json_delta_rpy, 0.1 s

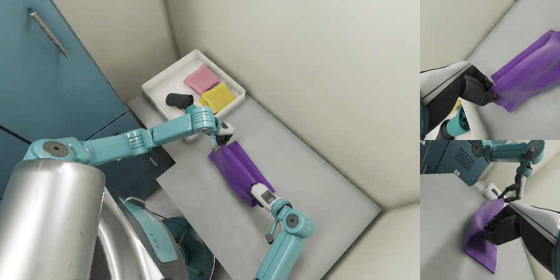R 458 -98 865, 3 28 -96, 9 95 28, 0, tips 15 37 125, 22 48 125, 4 46 125. L 491 121 901, -27 2 -96, -96 7 27, 0, tips 15 -35 125, 22 -48 125, 6 -46 125. Base. Camera 258 -181 1744, 23 37 -90, 76 -64 -7

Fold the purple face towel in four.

{"right": {"position": {"x": 1.6, "y": -1.0, "z": -1.7}}, "left": {"position": {"x": 4.7, "y": -1.0, "z": -3.1}, "rotation": {"roll": 0.4, "pitch": 0.5, "yaw": -0.2}}}
